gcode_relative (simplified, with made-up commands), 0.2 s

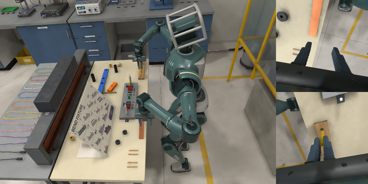R 351 -269 118, 0 1 -100, 100 0 0, 9. L 286 341 131, 0 1 -100, -100 -3 0, 50. Base. Camera 204 1107 1099, 10 -73 -67, -99 -6 -9

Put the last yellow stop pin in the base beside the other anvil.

T1 G91 G1 X4.5 Y23.3 Z33.4 A-0.1 B0.1 C0.0 S0.0
